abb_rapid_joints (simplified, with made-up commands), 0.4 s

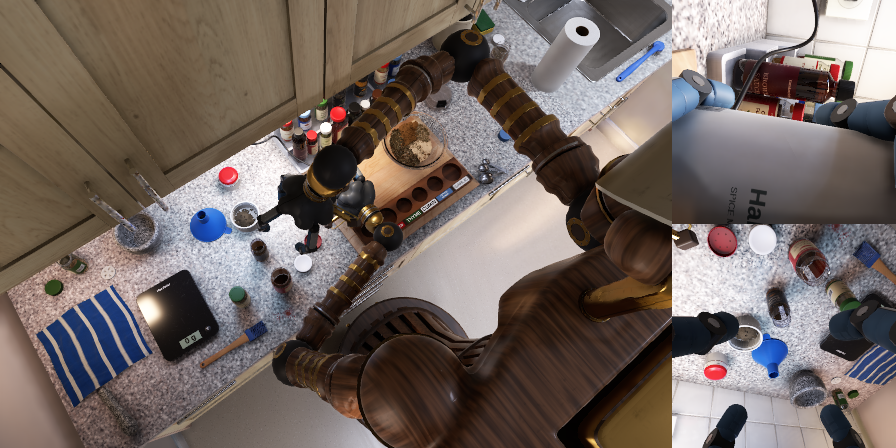R joints 14 84 -85 121 73 -83 31, 506 177 329, 17 29 -94, 24 91 33, 105, tips 0 -62 179, 62 0 178, 0 62 178, -63 0 179. L joints 47 28 -118 107 -53 -74 -44, 643 -48 114, 98 -3 -19, 14 78 61, 72, tips 0 48 175, 67 2 177, -5 -44 176, -25 -1 175. Torso joints 523. Base. Camera 171 336 1333, 25 -23 -94, -60 -80 3
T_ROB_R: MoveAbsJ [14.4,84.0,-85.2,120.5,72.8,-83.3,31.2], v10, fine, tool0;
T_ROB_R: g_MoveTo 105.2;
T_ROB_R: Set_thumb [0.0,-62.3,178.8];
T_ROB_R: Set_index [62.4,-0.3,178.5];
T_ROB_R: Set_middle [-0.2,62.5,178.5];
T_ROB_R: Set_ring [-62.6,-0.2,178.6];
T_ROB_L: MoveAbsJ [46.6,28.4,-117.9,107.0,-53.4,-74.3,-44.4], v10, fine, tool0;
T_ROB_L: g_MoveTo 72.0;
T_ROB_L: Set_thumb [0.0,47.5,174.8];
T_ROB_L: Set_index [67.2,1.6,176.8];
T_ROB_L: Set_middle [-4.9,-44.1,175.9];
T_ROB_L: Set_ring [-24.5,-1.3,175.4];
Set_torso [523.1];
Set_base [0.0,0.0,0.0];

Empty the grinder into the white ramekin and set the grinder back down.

T_ROB_R: MoveAbsJ [14.5,84.1,-85.1,120.5,72.8,-83.3,31.2], v10, fine, tool0;
T_ROB_R: Set_index [61.8,-0.3,178.4];
T_ROB_R: Set_middle [-0.2,62.3,178.5];
T_ROB_R: Set_ring [-62.4,-0.2,178.7];
T_ROB_L: MoveAbsJ [41.8,26.6,-116.4,102.9,-57.1,-75.9,-47.7], v80, fine, tool0;
T_ROB_L: g_MoveTo 57.5;
T_ROB_L: Set_thumb [-2.0,29.2,169.0];
T_ROB_L: Set_index [40.5,-14.3,172.0];
T_ROB_L: Set_middle [5.4,-5.1,156.8];
T_ROB_L: Set_ring [4.5,10.6,159.4];
Set_base [0.1,0.0,0.0];
